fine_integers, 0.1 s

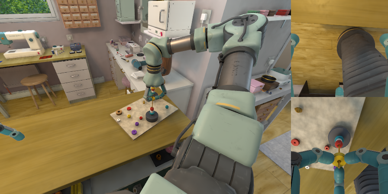R 331 -534 143, 0 0 -100, -83 55 0, 20, tips 0 -18 132, 16 9 132, -16 9 133. L 452 8 263, 0 0 -100, 0 -100 0, 142, tips 0 82 147, 71 -41 147, -71 -41 147. Head -57 36. Camera 73 -76 535, 44 -68 -59, -83 -55 0
33109,-53442,14344,14845,-27657,-2,2023,0,-1838,13221,1573,870,13247,-1580,858,13261,45207,776,26255,-31399,-3,32,14210,0,8201,14657,7110,-4104,14652,-7111,-4102,14653,-9881,6244

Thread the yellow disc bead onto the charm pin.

33064,-53430,10069,14853,-27662,7,552,0,-1535,13024,1155,577,12949,-1097,657,13013,45218,745,26250,-31399,-3,39,14210,0,8202,14656,7110,-4104,14652,-7110,-4102,14653,-9872,6245
